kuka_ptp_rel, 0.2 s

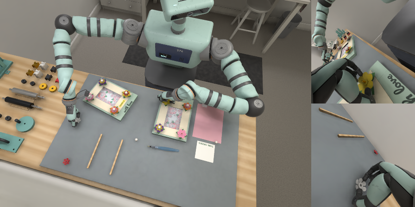R joints 97 94 -106 103 -106 32 -161, 550 -397 11, 0 0 -100, 98 19 0, 13, tips 14 21 91, 15 55 92, 6 36 55. L joints 79 56 -66 137 95 -65 26, 328 24 35, 0 0 -100, -1 100 0, 21, tips 13 -16 91, 14 -61 92, 5 -37 56. Torso joints 176. Base. Camera 814 55 911, -46 -8 -88, -25 97 4

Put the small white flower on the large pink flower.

R: PTP_REL {A1 1.86, A2 1.32, A3 0.87, A4 1.03, A5 1.05, A6 2.96, A7 -2.15}
R: GRIP(0.0)
L: PTP_REL {A1 -0.20, A2 0.06, A3 -0.04, A4 -0.03, A5 -0.15, A6 0.08, A7 -0.20}
L: GRIP(19.8)
L: SET_thumb({thumb_x 1.4, thumb_y 1.3, thumb_z 0.6})
L: SET_index({index_x -1.0, index_y -2.8, index_z 1.1})
